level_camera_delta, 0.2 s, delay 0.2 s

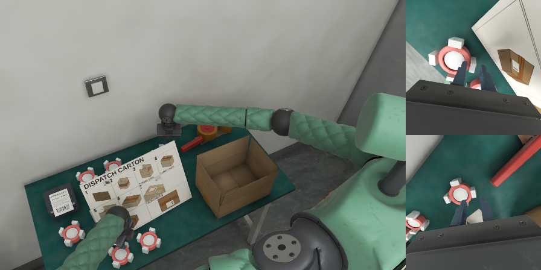R -99 1273 1045, 0 100 0, 100 0 7, 29. L -251 1331 565, 0 100 0, 28 0 96, 29. Base. Camera 1375, 4 75 65, 100 -5 0

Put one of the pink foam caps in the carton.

R500500500500500500500 L500503499500500500478 B500500500
